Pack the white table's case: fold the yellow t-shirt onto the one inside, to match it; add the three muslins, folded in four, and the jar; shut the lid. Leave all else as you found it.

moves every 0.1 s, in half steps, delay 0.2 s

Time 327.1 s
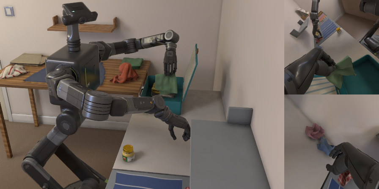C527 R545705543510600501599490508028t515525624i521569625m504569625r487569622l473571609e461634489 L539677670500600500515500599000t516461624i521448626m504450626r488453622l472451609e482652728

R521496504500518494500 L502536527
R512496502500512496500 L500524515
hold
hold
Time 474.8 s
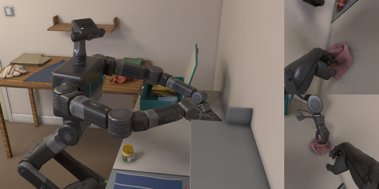C527 R573707554511599508580487558026t515526624i521567625m504567625r487568621l472570609e479661502 L597738595522597504461505592023t515472624i521434625m504435625r488433621l472431609e518676662

hold
hold
L497498503
Le502494499
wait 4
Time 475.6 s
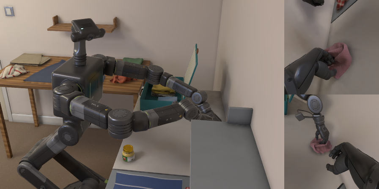C527 R573708554511599508580487558026t515526624i521567625m504567625r487568621l472570609e479661502 L597739595522597504461505592023t515472624i521434625m504435625r488433621l472431609e519676663

hold
hold
hold
L497496499t500494500i500504500m500504500r500505500l500505500
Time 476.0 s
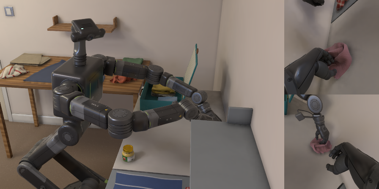C527 R573707554511599508580487558026t515526624i521567625m504567625r487568621l472570609e479661502 L597738595522597504461505592023t515472624i521434625m504435625r488433621l472431609e519675663

L499496496
L500496494i500504500m500505500r500505500l500505500
L500498494t500495500i500504500m500505500r500505500l500505500
L499498496i500504500m500505500r500505500l500505500
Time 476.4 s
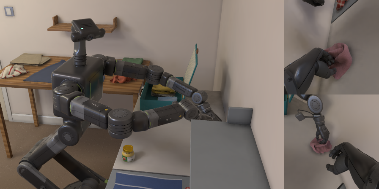C527 R573707554511599508580487558026t515526624i521567625m504567625r487568621l472570609e479661502 L597738595522597504461505592014t515467624i521438625m504438625r488438621l472436609e519675662

L499498496t500496500i500504500m500505500r500505500l500505500
L499496496t500495500i500504500m500505500r500505500l500505500
L498498494t500495500i500504500m500505500r500505500l500505500
L499498498t500495500i500505500m500505500r500505500l500506500
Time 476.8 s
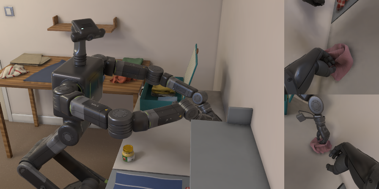C527 R573707554511599508580487558026t515526624i521567625m504567625r487568621l472570609e479661502 L598738594522597504461505592004t515463624i521442625m504444625r488444622l472442609e519676661

Lt500494500i500505500m500505500r500505500l501506500
Li500505500m500506500r500505500l501505500
Lt500493499i500507499
Lt501490497m500504498
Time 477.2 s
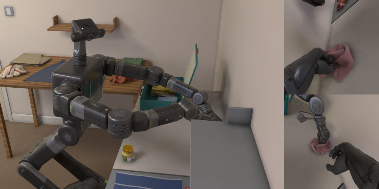C527 R573707554511599508580487558026t515526624i521567625m504567625r487568621l472570609e479661502 L598738593522597504461505592000t515460626i521446626m504449626r488450622l472449610e519676659

Lt503471489i498516494m501509495
Lt505458479i497523489m502513492
Lt506454475i497525488m502515492
hold
